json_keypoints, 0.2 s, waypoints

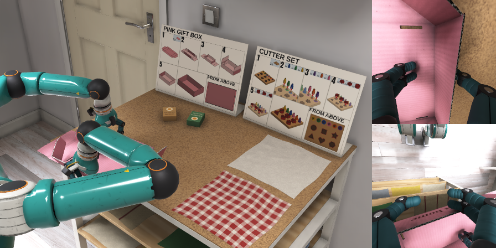R 383 -60 26, -2 30 -95, -4 95 30, 47, tips 0 -32 129, 12 31 131, -12 32 131. L 599 49 27, 14 1 -99, 99 4 14, 68, tips 0 43 143, 12 -42 144, -12 -42 144. Base. Camera -197 -973 897, 65 55 -53, 64 -76 0
{"right": {"points": [385.6, -95.6, 140.9, 384.3, -91.9, 16.4, 381.6, -28.1, 36.3], "thumb": [0.0, -32.3, 129.0], "index": [11.5, 31.4, 131.2], "middle": [-11.5, 32.0, 130.7]}, "left": {"points": [582.5, 47.9, 145.4, 642.9, 51.1, 32.7, 555.3, 47.2, 20.5], "thumb": [0.0, 43.5, 142.6], "index": [11.5, -42.3, 143.8], "middle": [-11.5, -41.9, 143.7]}, "base": [0.0, 0.0, 0.000]}

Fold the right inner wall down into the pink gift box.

{"right": {"points": [392.5, -95.0, 140.8, 391.3, -91.3, 16.3, 388.6, -27.6, 36.2], "thumb": [0.0, -31.9, 129.8], "index": [11.5, 31.2, 131.1], "middle": [-11.5, 31.8, 130.6]}, "left": {"points": [582.4, 47.8, 145.4, 642.6, 51.0, 32.7, 555.2, 47.1, 20.5], "thumb": [0.0, 43.3, 142.6], "index": [11.5, -42.9, 143.9], "middle": [-11.5, -42.6, 143.5]}, "base": [0.1, 0.0, 0.000]}
